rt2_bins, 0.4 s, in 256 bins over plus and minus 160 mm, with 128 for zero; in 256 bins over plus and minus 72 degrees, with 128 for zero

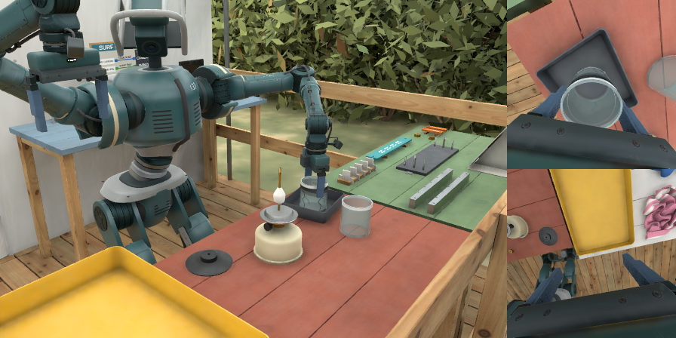R 349 -425 429, 0 0 -100, 0 -100 0, 110. L 418 287 75, 0 -1 -100, 83 -55 1, 86. Base. Camera 1115 -795 632, -62 70 -36, 75 66 0

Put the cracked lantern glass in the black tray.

0 128 128 128 128 128 128 0 128 129 130 128 128 128 0 128 128 128
